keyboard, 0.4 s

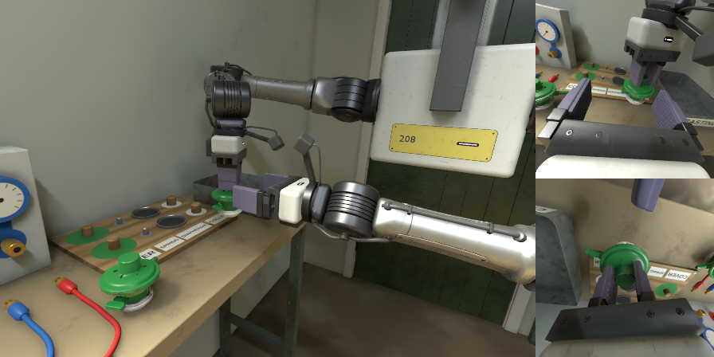R -75 166 556, 0 100 0, -11 0 -99, 28. L -15 153 470, -87 0 49, 49 0 87, 94. Base. Camera 294, 1 27 96, 100 -4 0

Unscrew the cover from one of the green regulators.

R> a3 r11 s9 q16 x27
